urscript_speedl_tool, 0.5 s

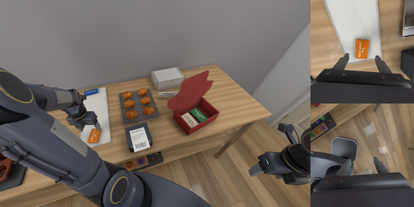R 360 466 107, 3 100 0, 99 -3 -10, 70. L -335 582 340, 0 100 -1, 100 0 1, 80. Base. Camera 1527, 0 75 66, 100 0 0

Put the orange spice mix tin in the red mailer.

speedl(in_tool([-0.002, 0.000, 0.000, 0.00, 0.00, 0.00]), a=5) # right
rq_move(94) # right
speedl(in_tool([-0.003, -0.003, 0.079, 0.00, 0.02, 0.00]), a=5) # left
rq_move(68) # left
set_base([0.000, 0.000, 0.000])
